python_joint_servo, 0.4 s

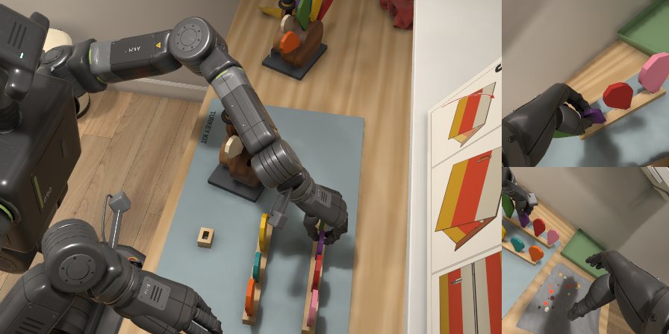R joints 122 65 -72 111 -94 97 -136, 464 -302 292, 0 0 -100, 100 0 0, 96, tips 15 -12 123, 21 106 124, 4 106 125, -13 107 122, -28 104 102. L joints 120 6 -117 66 86 -58 66, 668 -2 114, 0 0 -100, -100 -1 0, 7, tips 16 -35 125, 21 -57 126, 4 -58 126, -10 -40 66, -21 -39 60. Torso joints 185. Base. Camera 634 -600 1073, -12 61 -78, 98 19 0
right.servo_j([2.134, 1.133, -1.256, 1.929, -1.634, 1.695, -2.366])
right.gripper.move(0.096)
right.move_thumb(0.015, -0.012, 0.123)
right.move_index(0.021, 0.106, 0.124)
right.move_middle(0.004, 0.106, 0.125)
right.move_ring(-0.013, 0.107, 0.122)
right.move_little(-0.028, 0.104, 0.102)
left.servo_j([2.100, 0.098, -2.042, 1.154, 1.495, -1.016, 1.151])
left.gripper.move(0.007)
left.move_thumb(0.016, -0.035, 0.125)
left.move_index(0.021, -0.057, 0.126)
left.move_middle(0.004, -0.058, 0.126)
left.move_ring(-0.010, -0.040, 0.066)
left.move_little(-0.021, -0.039, 0.060)
torso.move(0.185)
base.move(0.000, 0.000, 0.000)

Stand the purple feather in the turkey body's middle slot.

left.gripper.move(0.000)
left.move_thumb(0.014, -0.041, 0.124)
left.move_index(0.020, -0.056, 0.124)
left.move_middle(0.004, -0.057, 0.125)
left.move_ring(-0.010, -0.040, 0.067)
